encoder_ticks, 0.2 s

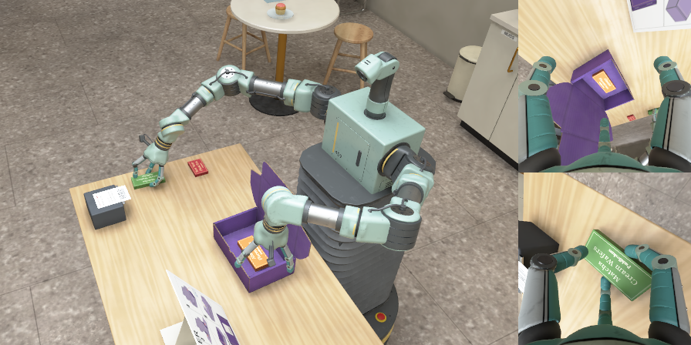R joints 90 58 -112 74 -115 49 22, 638 -493 828, 50 -8 -86, -85 14 -50, 62, tips 0 -36 146, 34 22 148, -34 22 147. L joints 115 38 -107 90 -91 95 17, 532 177 1033, 0 -21 -98, 100 -4 0, 142, tips 0 82 146, 71 -41 147, -71 -41 146. Torso joints 318. Base. Camera 1046 906 2127, -41 -62 -67, -85 52 4
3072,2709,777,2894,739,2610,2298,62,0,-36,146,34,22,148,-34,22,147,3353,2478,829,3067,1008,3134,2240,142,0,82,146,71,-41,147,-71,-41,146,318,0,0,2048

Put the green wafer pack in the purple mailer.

3100,2717,776,2909,738,2640,2284,48,0,-35,146,27,22,146,-28,23,147,3353,2478,829,3067,1008,3134,2240,142,0,82,146,71,-41,147,-70,-41,147,318,0,0,2048
